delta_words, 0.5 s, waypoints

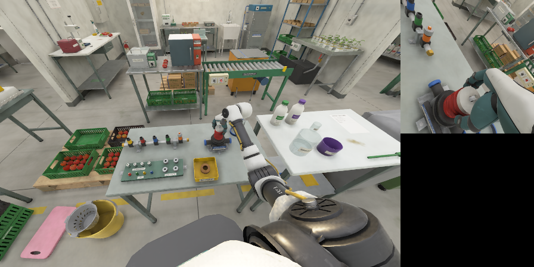R 115 570 578, -1 100 0, -63 0 78, 55, tips 14 11 125, 24 81 126, 6 81 125, -10 42 56, -22 42 51. Base. Head -22 46. Camera 685, 0 72 69, 100 0 0

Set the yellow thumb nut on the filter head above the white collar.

R right 14 up 62 near 4 ccw 6 open 6t501497500i499503500m501504500r500498506l500498505 B500500500
